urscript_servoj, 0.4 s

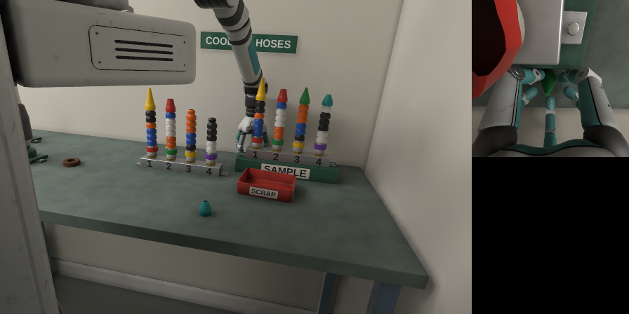R joints -20 82 52 0 47 -50, 692 235 887, -1 -1 -100, 33 95 -1, 48, tips 0 -29 145, 26 -2 145, 20 27 146, -20 27 146, -32 -11 146. Torso joints 911. Base. Camera -85 -428 1231, 68 65 -33, 70 -71 6
servoj([-0.3559, 1.4229, 0.9110, -0.0066, 0.8197, -0.8774])
rq_move(178)
set_thumb([0.000, -0.029, 0.145])
set_index([0.026, -0.002, 0.145])
set_middle([0.020, 0.027, 0.146])
set_ring([-0.020, 0.027, 0.146])
set_little([-0.032, -0.011, 0.146])
set_torso([0.911])
set_base([0.000, 0.000, 0.0000])

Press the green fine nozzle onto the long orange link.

servoj([-0.3654, 1.4441, 0.8714, -0.0011, 0.8245, -0.8966])
rq_move(187)
set_thumb([0.000, -0.030, 0.147])
set_index([0.025, -0.008, 0.146])
set_middle([0.016, 0.023, 0.146])
set_ring([-0.017, 0.023, 0.145])
set_little([-0.027, -0.009, 0.145])
set_base([-0.001, 0.000, -0.0009])
